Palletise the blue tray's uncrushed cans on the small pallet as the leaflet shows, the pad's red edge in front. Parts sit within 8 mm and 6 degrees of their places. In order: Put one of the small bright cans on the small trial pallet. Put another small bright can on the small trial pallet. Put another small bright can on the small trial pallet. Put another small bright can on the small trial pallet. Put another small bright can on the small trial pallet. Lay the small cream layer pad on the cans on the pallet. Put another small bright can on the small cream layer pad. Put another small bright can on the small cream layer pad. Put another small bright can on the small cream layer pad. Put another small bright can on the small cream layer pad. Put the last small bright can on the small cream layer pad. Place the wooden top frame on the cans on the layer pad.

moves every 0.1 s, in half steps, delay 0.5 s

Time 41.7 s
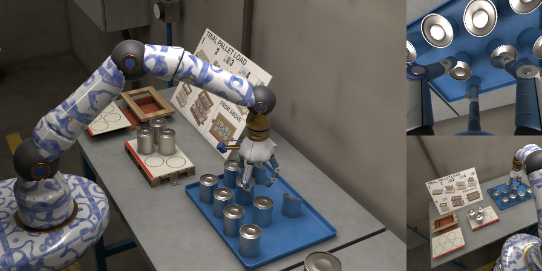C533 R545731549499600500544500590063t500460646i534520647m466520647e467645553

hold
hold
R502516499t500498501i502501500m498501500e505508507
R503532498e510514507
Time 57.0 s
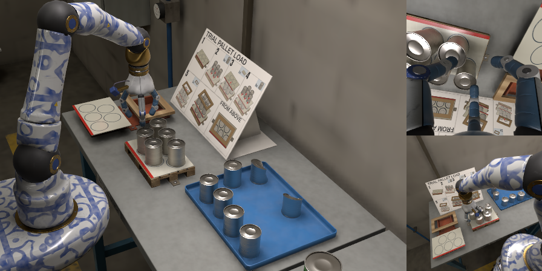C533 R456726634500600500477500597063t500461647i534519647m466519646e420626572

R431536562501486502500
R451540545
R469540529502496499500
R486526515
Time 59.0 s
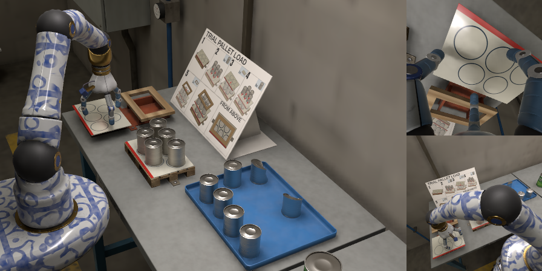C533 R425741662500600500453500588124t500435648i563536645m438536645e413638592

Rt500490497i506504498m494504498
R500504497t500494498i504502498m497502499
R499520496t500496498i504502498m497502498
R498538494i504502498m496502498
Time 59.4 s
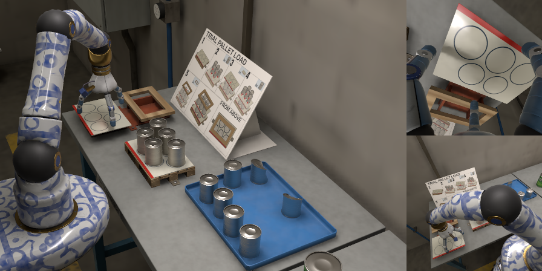C533 R425741662500600500453500588142t500423647i576544641m425543642e413638592

R498544497
R498540497i503502498
R499524498m497502498
Ri502501499
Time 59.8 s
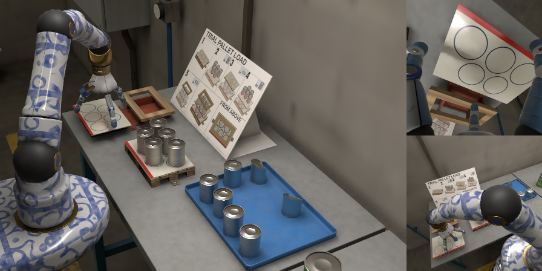C533 R425742661500600500453500588142t500414644i582548639m419547640e413639592

R500500500
Rt500501501
Ri495497504m505497504
Ri490494507m510494507
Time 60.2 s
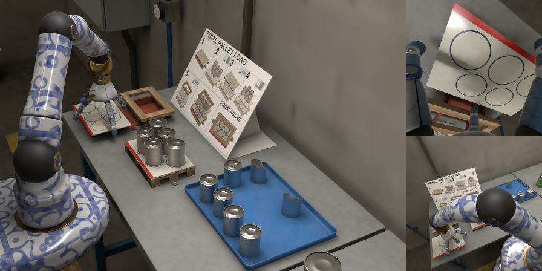C533 R425750661500600500453500588142t500412643i586550637m415549637e413642595

Rt500499500
Rt500498499i492495505m510494506
Ri494497503m507495504
Ri493496504m510494505
Ri492496504m511495505
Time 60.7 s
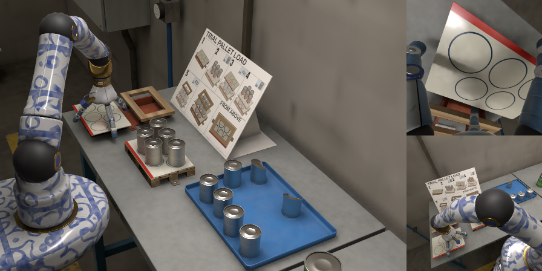C533 R425751661500600500453500588142t500413644i586550638m415550638e413642595

Rt500501501i492497504
Rm509498504
hold
hold
R500488500
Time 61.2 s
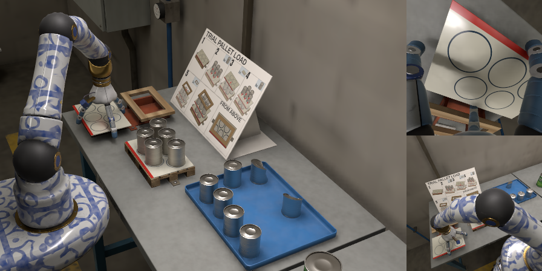C533 R425750661500600500453500588142t500411643i579544643m423543643e413641595

R500474500
R500458500
R500452500
R500450500e490484483
R502456499
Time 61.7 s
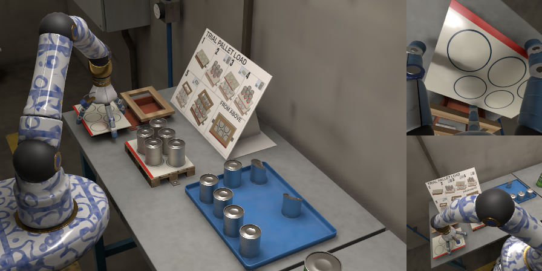C533 R425750661500600500453500588142t500412644i579543643m424542644e413641594

R502472499
hold
hold
hold
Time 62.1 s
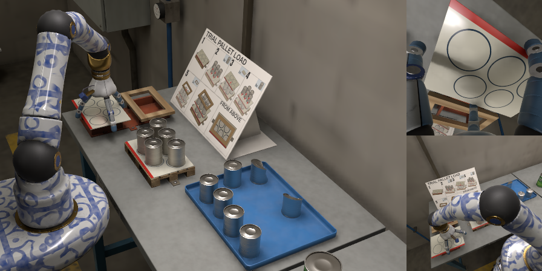C533 R425742661500600500453500588142t500412644i579543643m424542644e412638591

R507480490
R519460479
R533448464
R545448453
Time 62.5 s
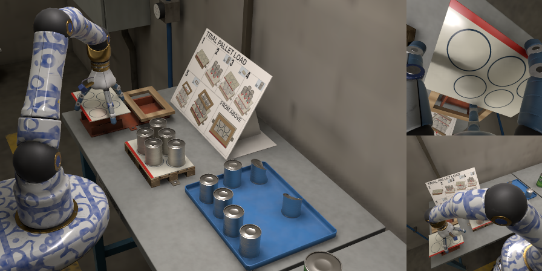C533 R425737661500600500453500588142t500412644i579543643m424542644e412637590

R557460442
R565476433
R569490428
R571496427
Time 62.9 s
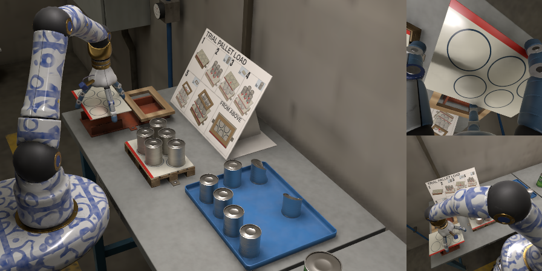C533 R428732658500600500453500588142t500412644i579543643m424542644e413633584

R572500426
R571500427
R571500427
R571498427
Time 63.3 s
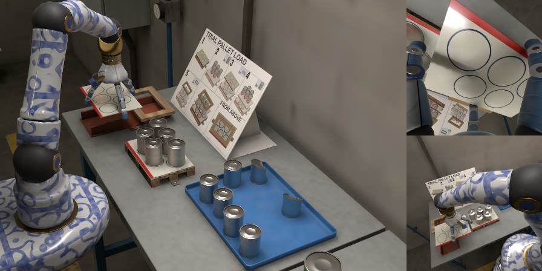C533 R440724645500600501453499588142t500412644i579543643m424542644e417626574

R571500424
R571500427500498500500
R564506435
R554512444
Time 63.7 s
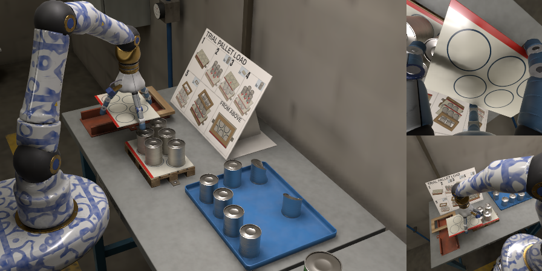C533 R456725629500600501453499588142t500412644i579543643m424542644e421623566

R538520460
R524524475e510504510
R511516487
hold
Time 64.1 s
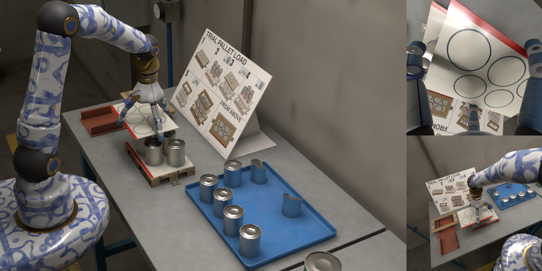C533 R471725614500600501452499588142t500412644i579543643m424542644e424622560

hold
hold
R503510500500502500500
R504522502
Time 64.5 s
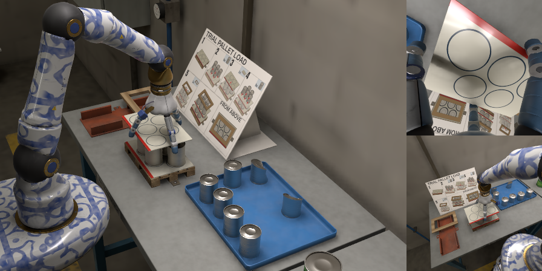C533 R478729606500600500452500588142t500412644i579543643m424542644e427622561

R503522500
R500516500
R500508500
hold
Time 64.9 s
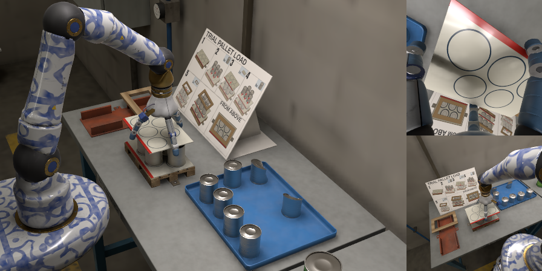C533 R478729606500600500453500588142t500412644i579543643m424542644e427623561

hold
Rt500500499i509506493m490506494
hold
Ri510506493m490506493
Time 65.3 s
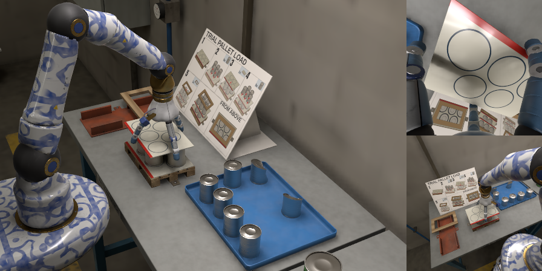C533 R479734606500600500453500588142t500412644i579543643m424542644e428624563

Ri507505494m493505494
Ri502503498
Ri499501500m498502498
hold
hold
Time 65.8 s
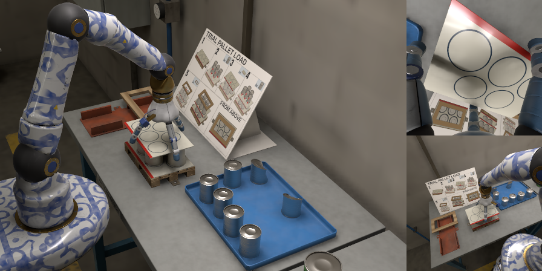C533 R479734606500600500453500588142t500412644i586547638m416547640e428624563

Rt500501501
hold
hold
R500482500t500499499
R500462500
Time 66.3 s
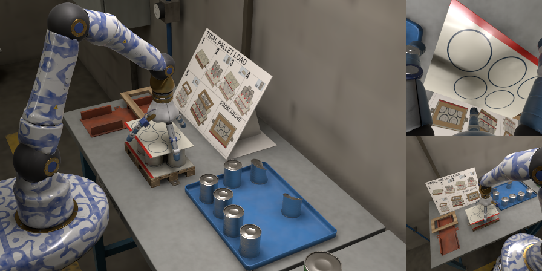C533 R479734606500600500453500588142t500413644i588550635m412550636e428624563

R500448500
R500446500t500501500
R500464500t500501501
R500486500t500501501
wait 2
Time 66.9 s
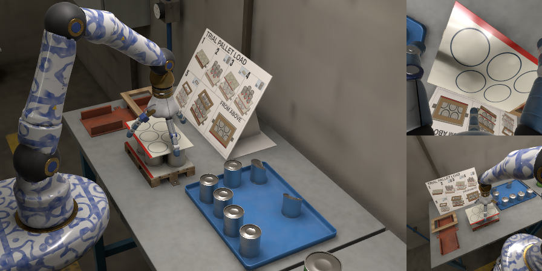C533 R479727606500600500453500588142t500412643i588550635m412550636e426622560

R516498481500508500500t500508502i480489511m520490511
R535496460500516500500t500513502i475486511m525487511
R549496448500524500500t500516502i475486509m525486509
R552498443500530500500i483491503m516491503
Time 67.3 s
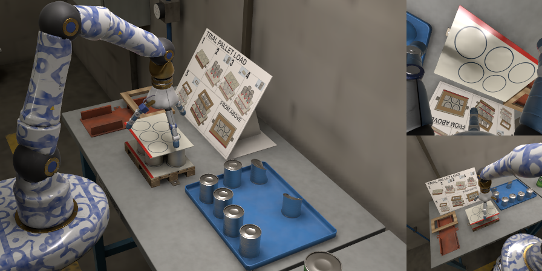C533 R479722606500600500453500588142t500413644i588550635m412550636e425621559

R551502444500532500500t500506500i488493501m512493501
R549506448500534500500t500503500i489494500m511494500
R548508451499534498500i489494500m510494500
R547510452499534498500t500503500i489494500m510494500
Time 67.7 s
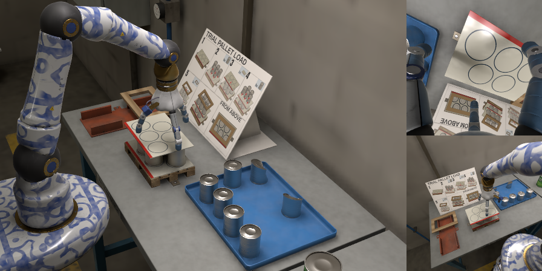C533 R485722599500600500463500593137t500425646i567538646m433539646e427621557

R545516450500534500500t500506500i489494500m510494500
R547520449500534500500t500509500i489494500m510494500
R549526445499532498500t500511500i490494500m510494500e534518513
R549532445499528498500t500511500i496497500m504497500
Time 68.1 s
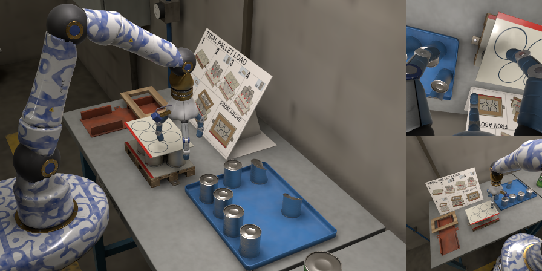C533 R495723588500600500486500599110t500432647i552530646m447531647e431622556

R540534456499518498500t500510500i496498500m504497500
R529534469500508500500t500509500i498499500m503498500
R514522485t500509500
Rt500503499i494496499m506497499
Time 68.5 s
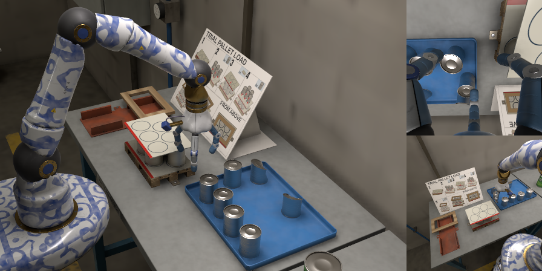C533 R506727577500600500511500599086t500441647i540523646m459524647e437625558

Rt500513498i482489495m519489495
Rt500503500i501500500m500501500
R500502500i505503501m496503501
R502516499
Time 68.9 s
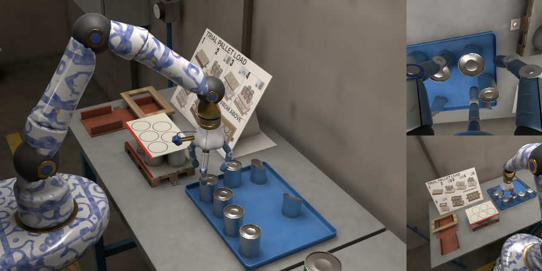C533 R512734570499600500520500598073t500453647i537521647m463521647e444629559

R503530498
R502536499
R500534497
R499520498
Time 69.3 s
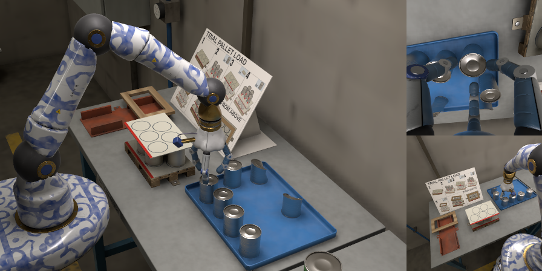C533 R512734570500600500519500598060t500459646i532518646m469518646e444629559

hold
hold
hold
Rt500503500i498499500m502498500
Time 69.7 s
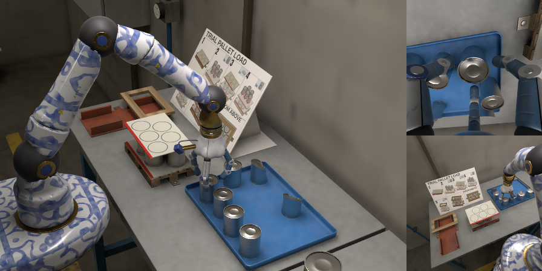C533 R512741570499600500519500598068t500458647i536521646m464521647e447631560

Rt500508500i493496500m507496500
Rt500503500i496498500m504498500
Rt500513497i483490495m517490495
Rt500503500i498499500m502498500
Rt500501501m500500501
Rt500511497i487492496m514492496
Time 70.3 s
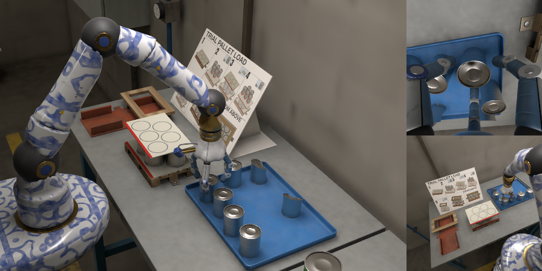C533 R512742570500600500519500598066t500459647i535520646m465520647e448631561

Rt500524491i471483486m529483485
R500496500t500531486i463479478m537479477
R500472500t500528488i467481481m533481480
R500442500t500525489i470483483m531482483
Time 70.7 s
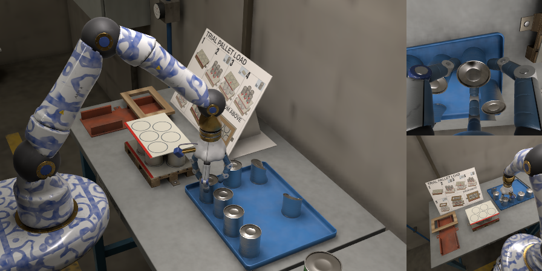C533 R512742570500600500519500598053t500465647i530517646m470517646e448631561

R500416500t500523491i472483485m529483485
R497402502t500522491i473484486m528484485
R488404514m527484486
R472420530
R453440551t500521492
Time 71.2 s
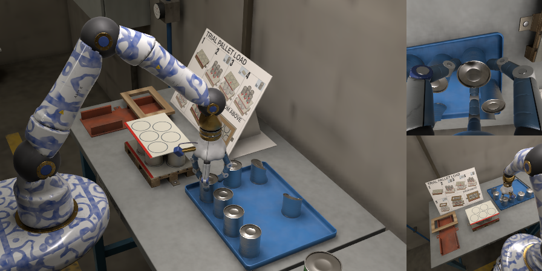C533 R512738570500600500519500598048t500467646i527516646m473516646e445629559

R437458567
R428474578i473485487
R427486580
R423490582500500500500
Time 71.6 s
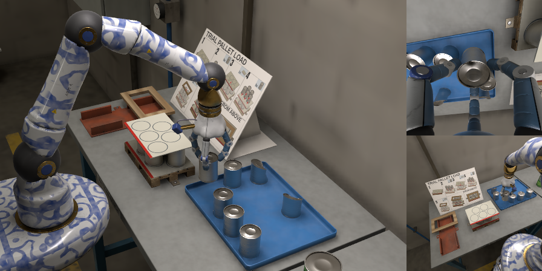C533 R511719572500600500520500598049t500467646i528516646m473516646e436624555

R425490581
R423490582
R427490580
R425490581
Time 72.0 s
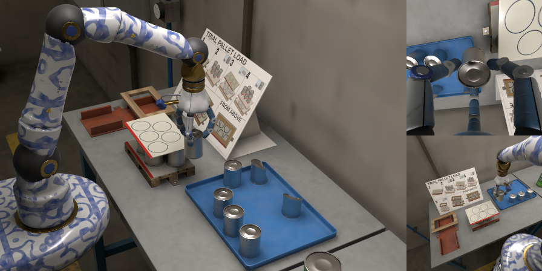C533 R497711586500600500520500598049t500467646i527516646m473516646e427620554

R424492579e480504524
R426498578
R434508572
R451526552500500500500
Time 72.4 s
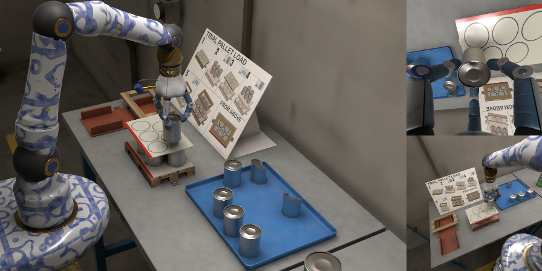C533 R481709604501600500520500598049t500467646i527516646m473516646e421619555

R468538535
R484536516
R495528503
R500514497
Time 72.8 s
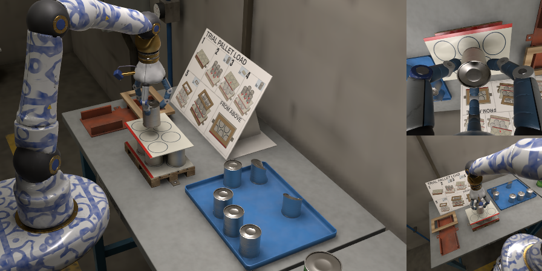C533 R465708620500600500520500598049t500467646i527516646m472516646e418620560

hold
R500500500
hold
R500502500t500516495i480488491m521488491
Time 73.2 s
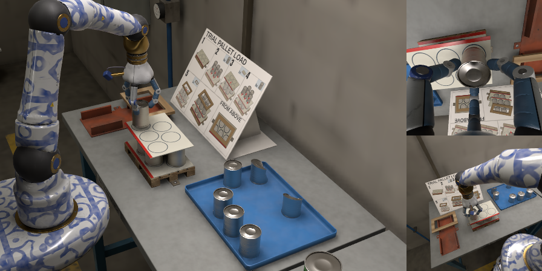C533 R459716627500600500520500598049t500467646i527516646m472516646e418622564

Rt500505499i493496498m507496498
Rt500499500i501500500m499500500
Rt500499500i501501500m499501500
Rt500498500i501501500m499501500
Rt500498500i501501500m499501500
Rt500496500i503502500m497502500
hold
Rt500499500
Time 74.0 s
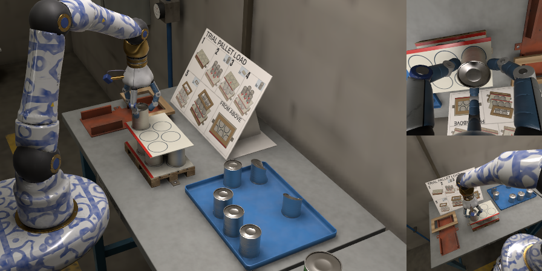C533 R459717627500600500520500598052t500465646i529517646m471517646e418622564

Ri502501500m498501500
R500494500t500499500
R500470500t500499500i502500500
R503446498
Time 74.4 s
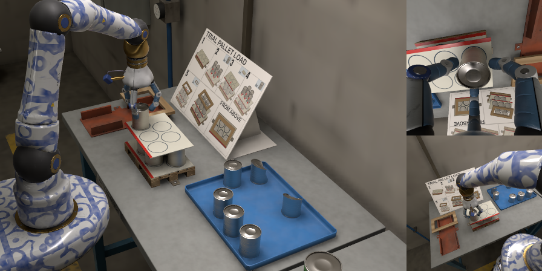C533 R459717627500600500520500598059t500461646i531519646m468519646e418622564

R514438492500502500500
R528448485500506500500
R550472474498512501500
R569496463498516501500
R583514455500520500500
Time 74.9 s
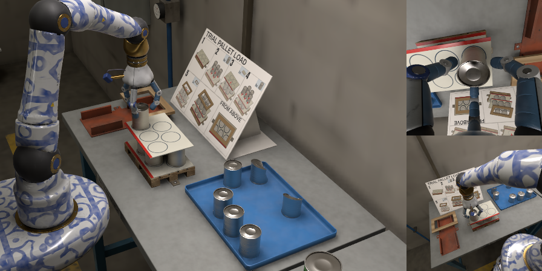C533 R459713627500600500520500598062t500461646i533519646m467520646e417621562

R590524450500526500500
R592528449500528500500
R593530448500530500500
R593530448500532497500
